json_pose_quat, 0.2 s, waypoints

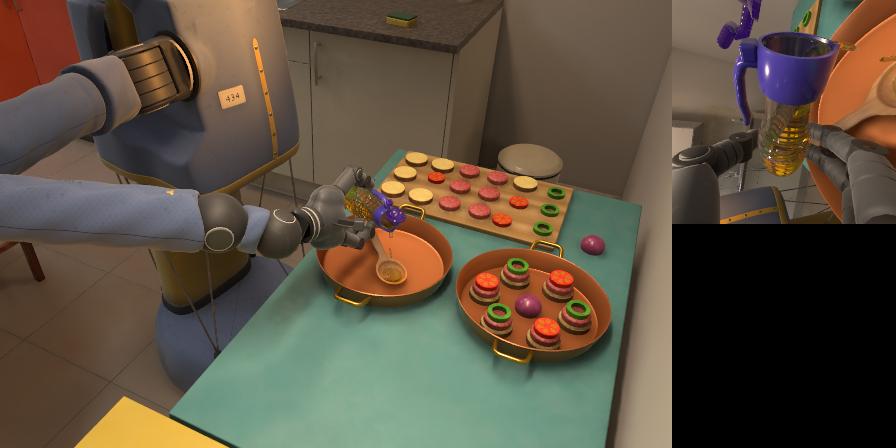R 600 -137 104, -5 95 -31, 17 -29 -94, 50, tips 0 -38 176, 15 34 178, -15 36 178. Base. Camera 1136 -894 729, -51 63 -59, 78 62 0
{"arm": {"position": [0.600, -0.137, 0.104], "rotation": [0.588, -0.804, -0.082, -0.031], "gripper": 0.050, "thumb": [0.000, -0.038, 0.176], "index": [0.015, 0.034, 0.178], "middle": [-0.015, 0.036, 0.178]}, "base": [0.000, 0.000, 0.000]}

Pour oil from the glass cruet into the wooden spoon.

{"arm": {"gripper": 0.036, "thumb": [0.000, -0.016, 0.170], "index": [0.015, 0.015, 0.173], "middle": [-0.015, 0.017, 0.173]}}
